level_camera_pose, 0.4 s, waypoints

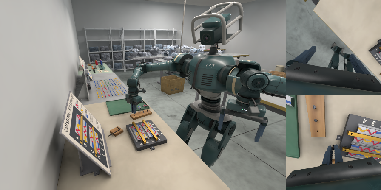R -64 478 862, 0 100 0, 73 0 -68, 9. L 365 342 450, 0 100 0, -80 0 60, 110. Base. Camera 574, 0 38 92, 100 0 0
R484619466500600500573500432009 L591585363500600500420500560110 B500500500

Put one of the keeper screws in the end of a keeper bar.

R484621451500600499591500458000
